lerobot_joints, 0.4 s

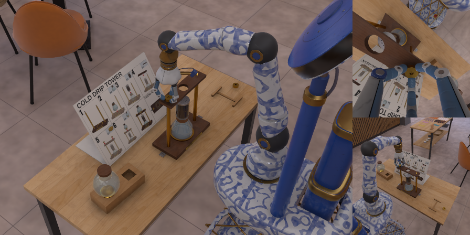R joints 8 11 13 101 -2 69 -87, 469 29 301, 0 0 -100, -6 100 0, 23, tips 0 -19 146, 18 8 146, -16 11 146. Torso joints 471. Base. Camera -211 1041 1435, 38 -59 -71, -84 -55 1
{"j1.pos": 7.5, "j2.pos": 10.6, "j3.pos": 13.2, "j4.pos": 100.9, "j5.pos": -2.5, "j6.pos": 69.0, "j7.pos": -87.0, "grip.pos": 16, "thumb_x.pos": 0.0, "thumb_y.pos": -18.7, "thumb_z.pos": 146.2, "index_x.pos": 18.1, "index_y.pos": 8.1, "index_z.pos": 146.3, "middle_x.pos": -16.3, "middle_y.pos": 10.7, "middle_z.pos": 146.1, "t1.pos": 470.7, "forward.pos": 0.0, "left.pos": 0.0, "turn_left.pos": 0.0}

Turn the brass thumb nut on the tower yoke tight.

{"j1.pos": 2.6, "j2.pos": 10.5, "j3.pos": 7.5, "j4.pos": 100.8, "j5.pos": -1.2, "j6.pos": 69.0, "j7.pos": -32.6, "grip.pos": 6, "thumb_x.pos": 0.0, "thumb_y.pos": -6.3, "thumb_z.pos": 140.5, "index_x.pos": 0.1, "index_y.pos": 2.1, "index_z.pos": 137.3, "middle_x.pos": -1.6, "middle_y.pos": 0.3, "middle_z.pos": 137.5, "t1.pos": 470.8, "forward.pos": 0.0, "left.pos": 0.0, "turn_left.pos": 0.0}
